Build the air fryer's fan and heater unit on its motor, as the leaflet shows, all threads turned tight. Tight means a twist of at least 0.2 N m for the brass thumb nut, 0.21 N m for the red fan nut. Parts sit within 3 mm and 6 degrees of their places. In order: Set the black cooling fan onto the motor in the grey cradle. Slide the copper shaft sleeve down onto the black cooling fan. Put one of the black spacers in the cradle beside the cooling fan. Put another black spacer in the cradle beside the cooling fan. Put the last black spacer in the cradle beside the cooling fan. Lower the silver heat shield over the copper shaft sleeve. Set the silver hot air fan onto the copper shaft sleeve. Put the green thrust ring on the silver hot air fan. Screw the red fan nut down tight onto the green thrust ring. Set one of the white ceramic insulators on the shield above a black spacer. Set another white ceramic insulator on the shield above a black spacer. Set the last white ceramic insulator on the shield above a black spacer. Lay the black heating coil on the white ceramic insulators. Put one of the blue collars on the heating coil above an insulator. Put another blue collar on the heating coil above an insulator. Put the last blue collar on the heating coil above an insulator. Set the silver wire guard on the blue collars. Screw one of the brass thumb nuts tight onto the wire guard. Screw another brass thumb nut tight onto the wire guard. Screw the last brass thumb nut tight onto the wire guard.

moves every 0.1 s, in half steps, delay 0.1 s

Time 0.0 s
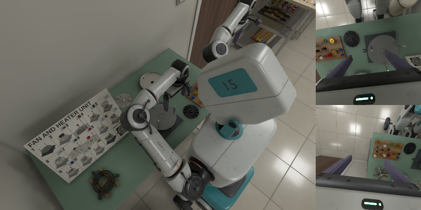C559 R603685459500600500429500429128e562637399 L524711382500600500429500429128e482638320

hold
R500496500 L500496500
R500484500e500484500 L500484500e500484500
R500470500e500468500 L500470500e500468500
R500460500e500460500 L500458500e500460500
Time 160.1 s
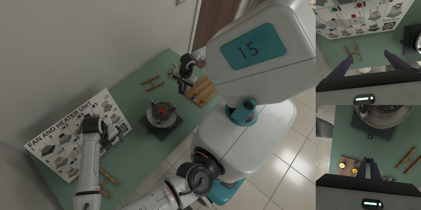C559 R533726407500600500418500558014e601645436 L447706313500600500571500571124e460641239

R414442451
R414442451
R412446451
R412450451
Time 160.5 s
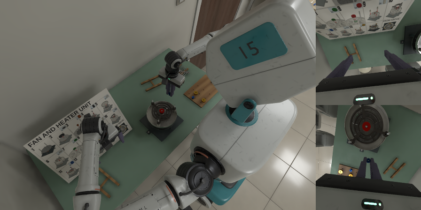C559 R513713396500600500418500558014e581640429 L447706313500600500571500571124e460641239

R418458452
R427466458
R440480466
R455494477
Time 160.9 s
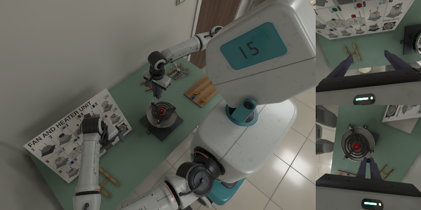C559 R497706387500600500418500558014e565637418 L447706313500600500571500571124e460641239

R474508487
R489518495
R498514500
R500508500
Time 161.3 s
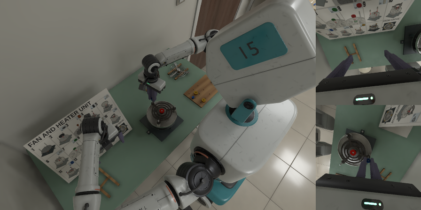C559 R494708385500600500418500558014e562638416 L447706313500600500571500571124e460641239

hold
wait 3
R500502502
R500504502500498500500
R500508500
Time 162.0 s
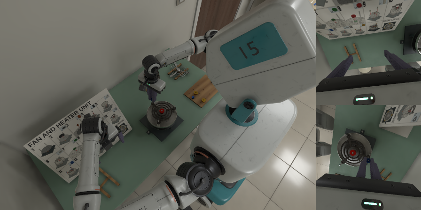C559 R494709385500600500418500558014e562639416 L447706313500600500571500571124e460641239

R500508500
R500508500
R500506500
R500504500
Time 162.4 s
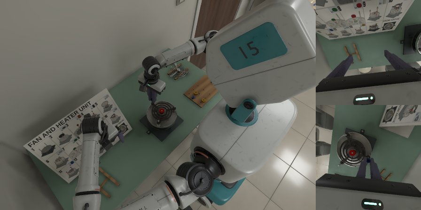C559 R494710385500600500418500557014e562640416 L447706313500600500571500571124e460641239

hold
hold
hold
R500512500
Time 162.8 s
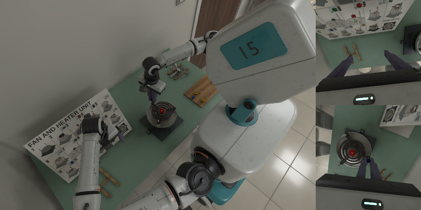C559 R494711385500600500418500557014e562640416 L447706313500600500571500571124e460641239

R500524500
R500528500
R500522500
R500514500
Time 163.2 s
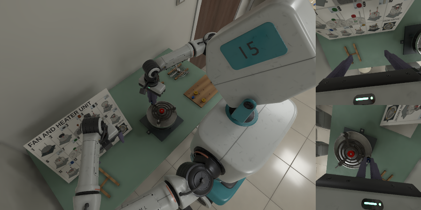C559 R494716385500600500418500557014e562642416 L447706313500600500571500571124e460641239

R500506500500500500510
R500502500500500500507
hold
hold
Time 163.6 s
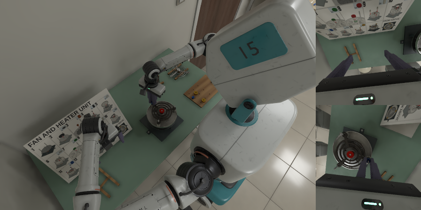C559 R494717385500600500418500557020e562643417 L447706313500600500571500571124e460641239

hold
R500500500
hold
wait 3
R500486500
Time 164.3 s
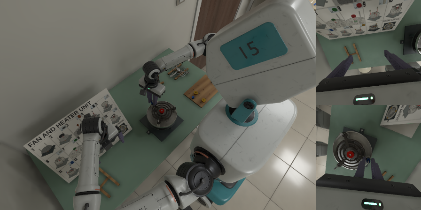C559 R494717385500600500418500557021e562643417 L447706313500600500571500571124e460641239

R500468500500500500504
R504452502500502500500e504470500
R515448504500504500500e515464506
R538470516500512500500
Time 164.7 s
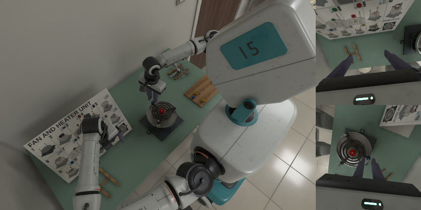C559 R494709385499600500418499558025e563639417 L447706313500600500571500571124e460641239

R563498527500520500500
R586522537500530500500
R601536541500536498500
R603544543500536498500
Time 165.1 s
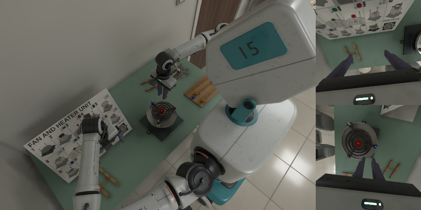C559 R513711393499600500433499574025e580637428 L447706313500600500571500571124e460641239

R601548543500536498500
R601554540498536498500
R601556540500536498500
R599556540500536498500
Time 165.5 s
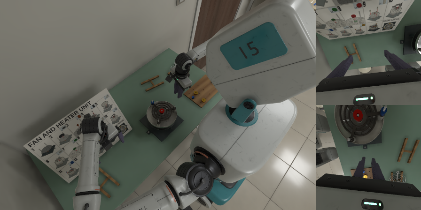C559 R536723403499600500456499590025e602643436 L447706313500600500571500571124e460641239

R595556540500534498500e602520509
R582550535500532500500e589518501
R567542527500528500500e572514496
R546532517500518498500e542510496
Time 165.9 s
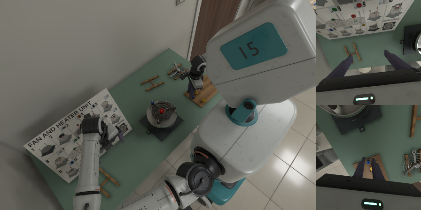C559 R553733410499600500478500597025e619647437 L447706313500600500571500571124e460641239

R525522511e522512498
R509512505e510508499
R502506502
hold
